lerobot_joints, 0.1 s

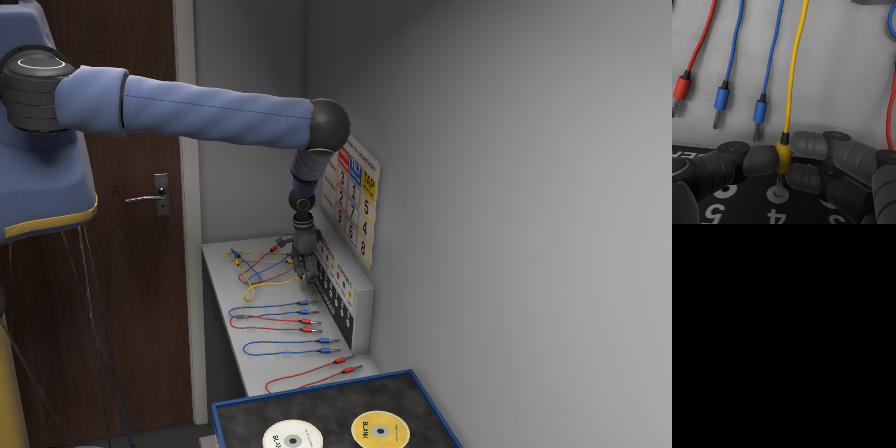R joints 86 24 -123 94 -55 -12 77, 750 -110 73, 9 -2 -100, 14 99 -1, 6, tips 0 -15 158, 15 14 160, -15 12 160. Torso joints 945. Base. Camera -64 -1661 1144, 45 77 -45, 88 -48 6
{"j1.pos": 86.0, "j2.pos": 23.8, "j3.pos": -122.7, "j4.pos": 94.1, "j5.pos": -55.3, "j6.pos": -11.5, "j7.pos": 77.3, "grip.pos": 4, "thumb_x.pos": 0.0, "thumb_y.pos": -15.4, "thumb_z.pos": 158.0, "index_x.pos": 15.2, "index_y.pos": 13.5, "index_z.pos": 159.6, "middle_x.pos": -15.2, "middle_y.pos": 12.4, "middle_z.pos": 160.2, "t1.pos": 944.7, "forward.pos": 0.0, "left.pos": 0.0, "turn_left.pos": 0.0}

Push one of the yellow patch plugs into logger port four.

{"j1.pos": 86.0, "j2.pos": 23.8, "j3.pos": -122.5, "j4.pos": 93.0, "j5.pos": -55.3, "j6.pos": -10.9, "j7.pos": 76.5, "grip.pos": 0, "thumb_x.pos": 0.0, "thumb_y.pos": -8.1, "thumb_z.pos": 153.9, "index_x.pos": 15.2, "index_y.pos": 7.6, "index_z.pos": 156.7, "middle_x.pos": -15.2, "middle_y.pos": 5.3, "middle_z.pos": 156.6, "t1.pos": 944.7, "forward.pos": 0.0, "left.pos": 0.1, "turn_left.pos": 0.0}
